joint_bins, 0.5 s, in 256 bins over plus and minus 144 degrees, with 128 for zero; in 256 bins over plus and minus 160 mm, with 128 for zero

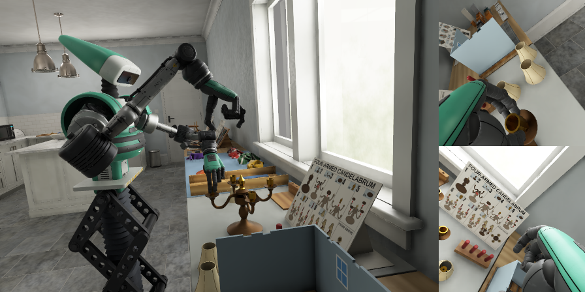R joints 47 70 -10 115 77 -95 20, 436 -335 463, -1 0 -100, 98 18 -1, 40, tips 15 9 117, 15 85 118, 6 43 74, -10 40 66, -22 39 59. L joints 60 33 -75 110 70 -60 -10, 374 -52 199, 0 1 -100, -17 99 1, 21, tips 16 -29 124, 24 -65 125, 6 -64 125, -10 -40 61, -21 -39 55. Torso joints 360. Base. Camera 396 -1133 538, 2 99 -16, 100 -3 -8

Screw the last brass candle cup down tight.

128 128 128 128 128 128 128 108 128 128 128 128 128 128 128 128 128 128 128 128 128 128 128 133 113 128 103 151 103 71 17 127 128 129 128 127 128 128 127 129 128 127 126 128 127 126 128 128 128 128
